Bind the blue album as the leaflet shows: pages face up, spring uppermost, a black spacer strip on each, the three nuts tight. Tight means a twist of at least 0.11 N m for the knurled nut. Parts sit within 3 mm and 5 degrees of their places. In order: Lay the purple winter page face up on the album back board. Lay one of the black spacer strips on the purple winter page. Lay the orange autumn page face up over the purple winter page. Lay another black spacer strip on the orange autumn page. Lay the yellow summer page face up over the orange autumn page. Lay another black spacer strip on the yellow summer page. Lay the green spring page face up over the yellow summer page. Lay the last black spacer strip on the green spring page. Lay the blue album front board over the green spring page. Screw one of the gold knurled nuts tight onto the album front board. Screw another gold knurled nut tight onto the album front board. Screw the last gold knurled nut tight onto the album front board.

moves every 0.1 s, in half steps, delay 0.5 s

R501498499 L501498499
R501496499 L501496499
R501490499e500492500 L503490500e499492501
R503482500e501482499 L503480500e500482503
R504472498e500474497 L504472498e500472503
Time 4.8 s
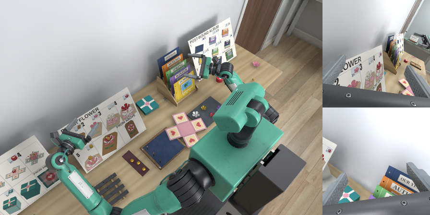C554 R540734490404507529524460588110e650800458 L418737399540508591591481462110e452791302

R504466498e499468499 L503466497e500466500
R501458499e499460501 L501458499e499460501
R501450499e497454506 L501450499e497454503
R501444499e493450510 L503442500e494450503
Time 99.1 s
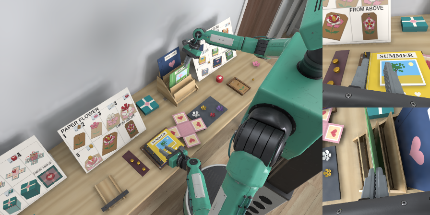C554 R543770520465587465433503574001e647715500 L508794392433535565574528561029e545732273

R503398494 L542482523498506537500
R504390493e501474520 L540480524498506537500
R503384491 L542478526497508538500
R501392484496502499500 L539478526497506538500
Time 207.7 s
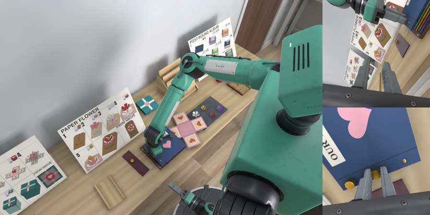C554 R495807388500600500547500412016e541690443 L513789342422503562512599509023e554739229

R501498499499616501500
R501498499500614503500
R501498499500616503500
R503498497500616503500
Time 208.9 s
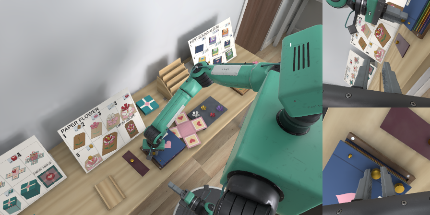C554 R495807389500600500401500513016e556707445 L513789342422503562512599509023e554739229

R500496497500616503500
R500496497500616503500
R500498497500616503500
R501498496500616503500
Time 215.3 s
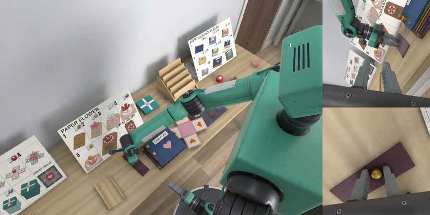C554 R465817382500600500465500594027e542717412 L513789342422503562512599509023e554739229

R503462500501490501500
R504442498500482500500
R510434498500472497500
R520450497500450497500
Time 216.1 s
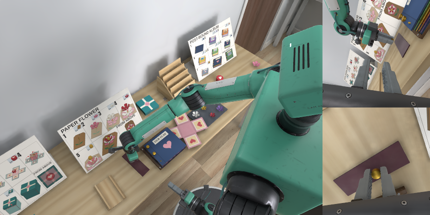C554 R465808382499600500456500590017e543715418 L513789342422503562512599509023e554739229

R541490497500404497500
R542490496500404497500
R541490495500404497500
R541490495500404500500
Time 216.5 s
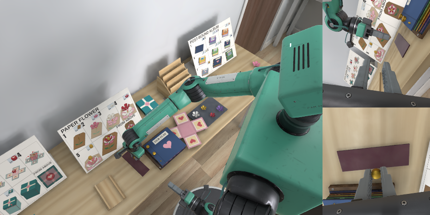C554 R471803382499600500418499557017e544711427 L513789342422503562512599509023e554739229

R542490496500404500500
R540490496500406497500
R540490496500402497500
R541490495500402497500
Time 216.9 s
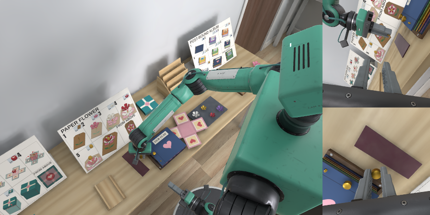C554 R479801381500600500400500491017e545707434 L513789342422503562512599509023e554739229

R541490495500404500500
R542490496500404500500
R541490497501406499500
R540490496501410499500
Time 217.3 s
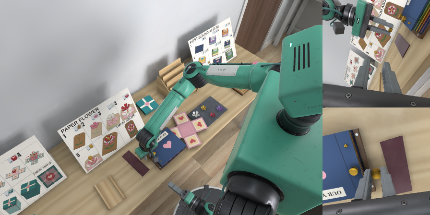C554 R487799380500600500430500429017e545701439 L513788342422503562512599509023e554739229

R537490493500416497500
R531492496500430497500
R525494496500446500500
R516504498500464500500
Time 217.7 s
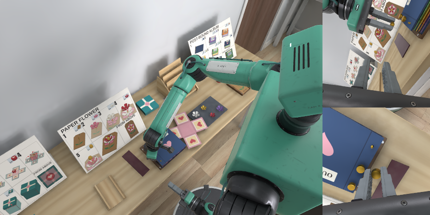C554 R494798379499600500483500401017e545695444 L513789342422503562512599509023e554739229

R511514500500480500500
R506512500500492500500
R504504498
hold
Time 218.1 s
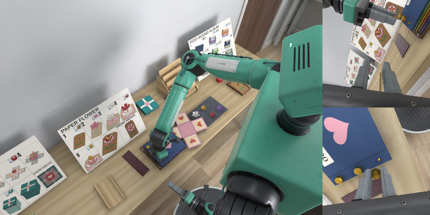C554 R502796379500600500546500411017e543689446 L513789342422503562512599509023e554739229

R501498499500500500500
hold
R503500500
R504512498
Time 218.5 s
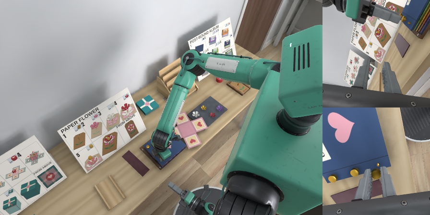C554 R504798379499600500557500418017e542688445 L513789342422503562512599509023e554739229

R504526498
R504530496
R503526497
R503520497
R501514499
R501506499
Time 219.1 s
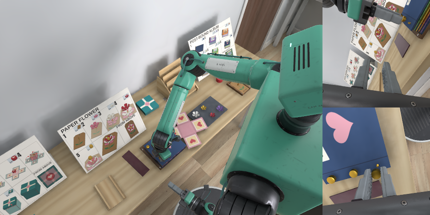C554 R504800378500600500557500418017e542689445 L513789342422503562512599509023e554739229

hold
hold
R501502499500546500500
R501502499500592500500
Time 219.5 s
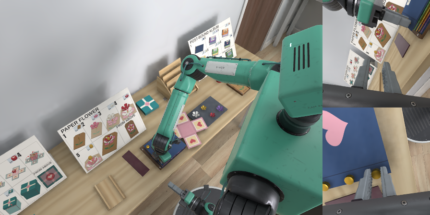C554 R505805378500600500557500418017e542693443 L513789342422503562512599509023e554739229

R503502497500614503500
R503502497500616503500
R503502497499618501500
R503502497499620501500
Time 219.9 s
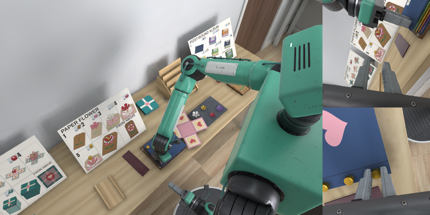C554 R505806378500600500555500417017e542693442 L513789342422503562512599509023e554739229

R503502497499618501500e545550496
R501502496499618501500
R501502496499618501500
R501502496499618501500
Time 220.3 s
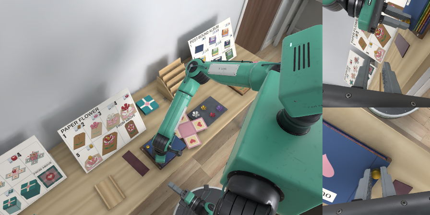C554 R504806378500600501479500402017e549700444 L513789342422503562512599509023e554739229

R501502496500618503500
R501502496500616503500
R501502496500618503500
R501502496499618501500
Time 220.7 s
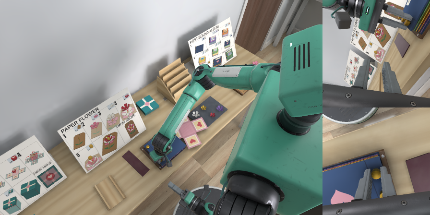C554 R504806378500600500413500451017e557709444 L514788342422503562512599509023e554739229

R501502496497618503500
R501502496497618503500
R501502496499618501500
R501502496500616500500
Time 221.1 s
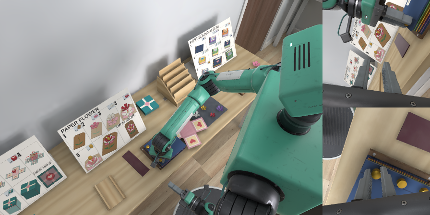C554 R504806378500600501405500532017e565718441 L513789342422503562512599509023e554739229

R501502496499618501500e540544455
R501502496499618501500
R501502496499618501500
R501502496499618501500e520524467
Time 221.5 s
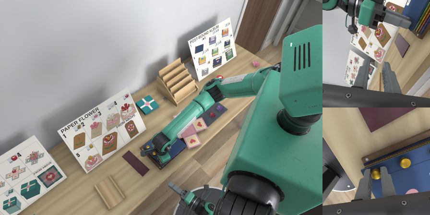C554 R504806378499600500460500592017e573726437 L514788342422503562512599509023e554739229

R501502496499618501500e507510487
R501502496499618501500e501504496
R501502496499616501500e499500499
R501502496499610501510e503504491
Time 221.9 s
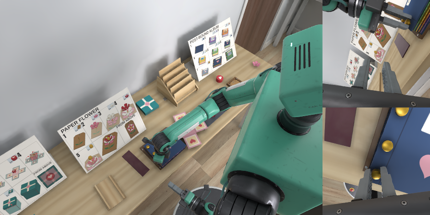C554 R504806378500600500542500591016e581734429 L514788342422503562512599509023e554739229

R501500496500572500509
R501500496500522500500
R500498500500464500500
R501498501500418500500
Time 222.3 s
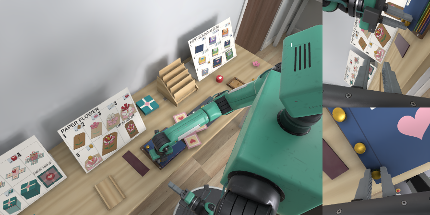C554 R504806379500600500592500540016e584737425 L514788342422503562512599509023e554739229

R501498501500396500500
R500498500500392500500
R501498501500394500500
R503498500499392499500
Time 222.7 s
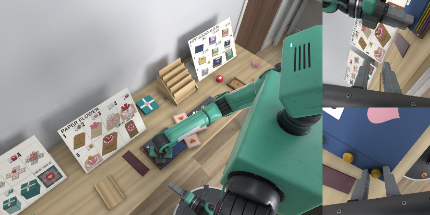C554 R504806378500600500600500493025e585738424 L513789342422503562512599509023e554739229

R501498499500392497500
R501498499501394499500
R501498499500392500500
R503500500499392499500
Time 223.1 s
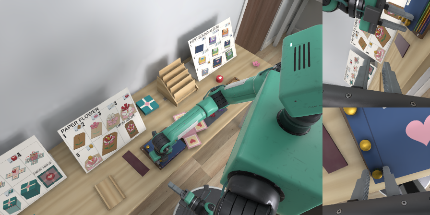C554 R504806378499600500585500553025e579732431 L513789342422503562512599509023e554739229

R501498501500392497500
R503498500500392497500e458458518
R501498499499392499500
R501498499499394499500
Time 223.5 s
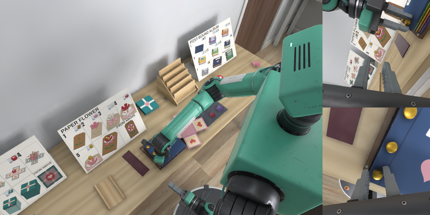C554 R504806378499600501513500599025e571725437 L513789342422503562512599509023e554739229

R501498499500394500500
R503498500500392500500
R503498500499392499500
R503498500500392497500
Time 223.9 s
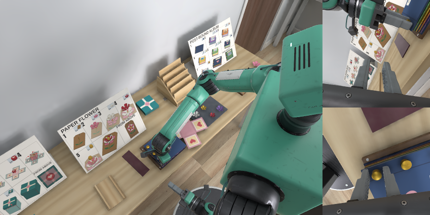C554 R504806378500600500439500580025e564717441 L513789342422503562512599509023e554739229

R503498500501392499500
R503498500501392499500
R503498500499392499500e460458495
R501498501499392499500
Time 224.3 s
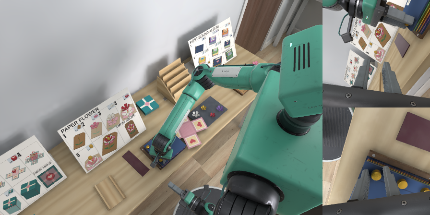C554 R504806378499600500401499515025e556709444 L513788342422503562512599509023e554739229

R501496501501392499500
R503498500501392499500
R501498501501392499500
R501498501500394497500e489486495
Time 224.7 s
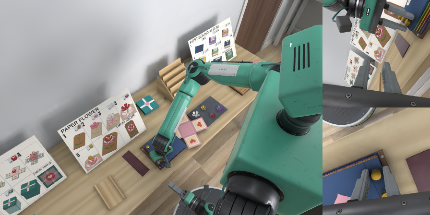C554 R505806378499600500419500441025e549701444 L513789342422503562512599509023e554739229

R500498500500394497500
R503498500499400499500
R500498500500434500500
hold
